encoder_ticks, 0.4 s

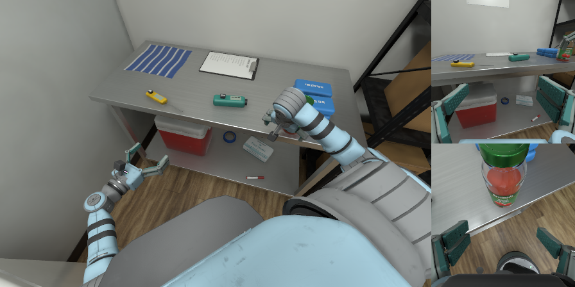R joints 3 52 122 27 -111 86, 328 -464 87, 16 -44 -88, -95 -33 -1, 120. L joints 17 -4 66 84 -56 85, 505 -10 44, 53 -84 -10, -85 -53 0, 120. Torso joints 410. Camera 83 -35 600, 50 -28 -82, -49 -87 0
2077,2636,3431,2356,780,3027,120,2239,2004,2795,3007,1410,3013,120,410

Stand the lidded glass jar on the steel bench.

2080,2630,3431,2356,772,3025,120,2238,2005,2796,3008,1410,3013,120,410
